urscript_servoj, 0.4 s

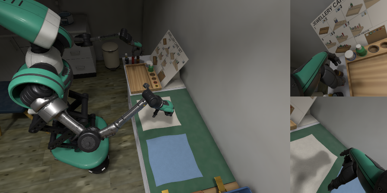R joints 49 36 -22 91 39 -81 13, 620 -273 133, 0 -1 -100, 99 11 0, 72, tips 15 -12 123, 15 105 124, 6 44 75, -10 40 66, -22 39 60. L joints 46 51 -30 103 36 -83 45, 580 319 129, 2 -1 -100, -95 -31 -1, 48, tips 15 -15 124, 24 -78 125, 6 -78 125, -10 -40 64, -22 -39 59. Torso joints 241. Base. Camera 373 -729 863, 18 62 -76, 98 -22 5
servoj([0.8515, 0.6334, -0.3873, 1.5914, 0.6791, -1.4149, 0.2202]) # right
rq_move(64) # right
set_thumb([0.015, -0.012, 0.123]) # right
set_index([0.015, 0.105, 0.124]) # right
set_middle([0.006, 0.044, 0.075]) # right
set_ring([-0.010, 0.040, 0.066]) # right
set_little([-0.022, 0.039, 0.060]) # right
servoj([0.8027, 0.8819, -0.5153, 1.7899, 0.6231, -1.4569, 0.7877]) # left
rq_move(128) # left
set_thumb([0.015, -0.015, 0.124]) # left
set_index([0.024, -0.078, 0.125]) # left
set_middle([0.006, -0.078, 0.125]) # left
set_ring([-0.010, -0.040, 0.064]) # left
set_little([-0.022, -0.039, 0.059]) # left
set_torso([0.241])
set_base([0.000, 0.000, 0.0000])

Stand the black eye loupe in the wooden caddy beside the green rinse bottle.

servoj([0.8520, 0.6332, -0.3879, 1.5911, 0.6783, -1.4148, 0.2203]) # right
set_index([0.015, 0.106, 0.124]) # right
set_middle([0.006, 0.043, 0.075]) # right
set_little([-0.021, 0.039, 0.060]) # right
servoj([0.4995, 1.1818, -0.3463, 1.9960, 0.7117, -1.4077, 1.0214]) # left
rq_move(127) # left
set_ring([-0.010, -0.040, 0.066]) # left
set_little([-0.021, -0.039, 0.059]) # left
set_base([0.000, 0.000, 0.0002])
